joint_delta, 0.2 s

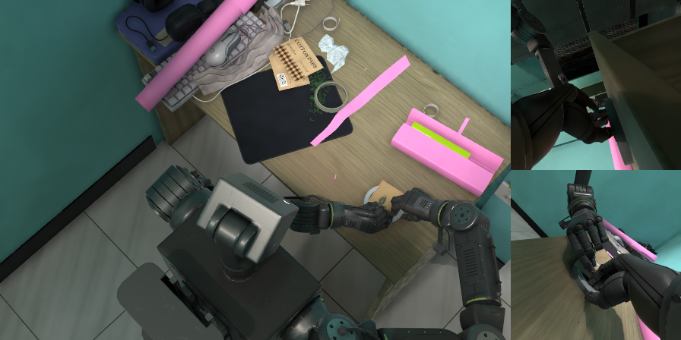R joints 62 46 -78 91 121 -58 -74, 469 -95 766, -5 27 -96, -16 95 27, 10, tips 13 27 104, 20 49 105, 6 49 105, -9 34 51, -18 34 47. L joints 11 21 -56 121 -17 -35 -31, 440 -62 781, 93 -8 -37, 1 98 -19, 22, tips 18 -15 105, 13 -62 105, 5 -36 62, -8 -34 55, -18 -33 50. Torso joints 604. Camera -138 -296 2359, 25 31 -92, 71 -70 -4

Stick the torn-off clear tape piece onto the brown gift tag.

R500500500500500500500490t500505499i500497499m500497499r500500500l500500500 L511509499540519463494499t503499500i500500500r500500499l500500500
